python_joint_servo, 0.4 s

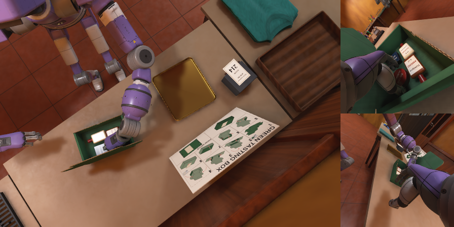R joints 76 73 -42 94 121 -73 -72, 473 -297 140, 8 18 -98, 14 97 18, 58, tips 15 11 124, 24 83 126, 6 83 125, -10 40 66. L joints 93 19 -59 63 83 -66 -64, 621 25 32, 17 0 -99, 0 100 0, 64, tips 15 -9 124, 24 -88 125, 7 -86 125, -10 -43 56. Torso joints 333. Base. Camera 747 243 1179, -14 6 -99, 38 92 0
right.servo_j([1.328, 1.273, -0.735, 1.649, 2.120, -1.269, -1.262])
right.gripper.move(0.058)
right.move_thumb(0.015, 0.011, 0.124)
right.move_index(0.024, 0.083, 0.126)
right.move_middle(0.006, 0.083, 0.125)
right.move_ring(-0.010, 0.040, 0.066)
left.servo_j([1.619, 0.340, -1.036, 1.096, 1.454, -1.144, -1.118])
left.gripper.move(0.064)
left.move_thumb(0.015, -0.009, 0.124)
left.move_index(0.024, -0.088, 0.125)
left.move_middle(0.007, -0.086, 0.125)
left.move_ring(-0.010, -0.043, 0.056)
torso.move(0.333)
base.move(0.000, 0.000, 0.000)

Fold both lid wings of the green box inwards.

right.servo_j([1.425, 1.106, -0.710, 1.508, 2.045, -1.373, -1.498])
right.move_thumb(0.015, 0.010, 0.124)
right.move_middle(0.006, 0.084, 0.125)
left.servo_j([1.686, 0.453, -0.988, 1.338, 1.487, -1.251, -1.006])
left.gripper.move(0.063)
left.move_thumb(0.015, -0.008, 0.124)
left.move_index(0.024, -0.086, 0.125)
left.move_middle(0.007, -0.085, 0.125)
left.move_ring(-0.010, -0.041, 0.063)
